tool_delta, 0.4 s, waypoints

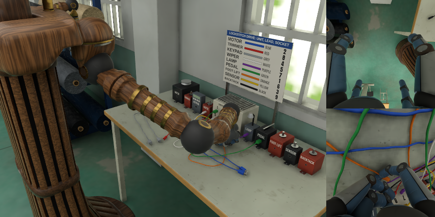R 302 835 1215, 3 91 41, 6 -41 91, 0, tips 0 33 124, 9 -1 163, -1 -29 69, -9 -1 163. L -581 478 1860, 0 100 0, 99 0 -14, 195, tips 0 110 179, 110 0 179, 0 -110 179, -110 0 179. Base. Camera 1640, -1 45 89, 100 2 0

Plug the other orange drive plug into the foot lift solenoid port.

R500513471492500500500t500500499i487500489m501503491r514500489 L501500500 B500500500
